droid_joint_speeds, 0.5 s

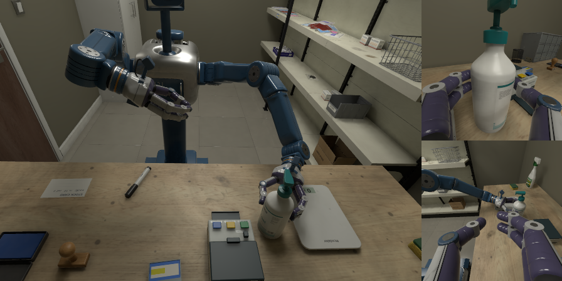R joints 132 -11 38 72 -84 6, 659 104 299, -2 91 -42, 100 1 -1, 18, tips 0 -18 146, 12 17 147, -12 17 147. L joints 119 30 62 98 -54 -43, 810 359 95, 86 -50 -7, -50 -87 0, 65, tips 0 43 146, 12 -40 146, -12 -40 146. Torso joints 613. Camera 1155 128 580, -79 8 -61, 5 100 7

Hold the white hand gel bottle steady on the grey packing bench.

[0.02, 0.00, 0.04, 0.01, 0.00, -0.02, 0.85, 0.000, 0.000, 0.000, 0.000, 0.000, 0.000, 0.000, 0.000, 0.000, 0.25, 0.09, 0.34, -0.03, 0.07, -0.17, 0.60, 0.000, 0.000, 0.000, 0.000, 0.000, 0.000, 0.000, 0.000, 0.000, 0.000]
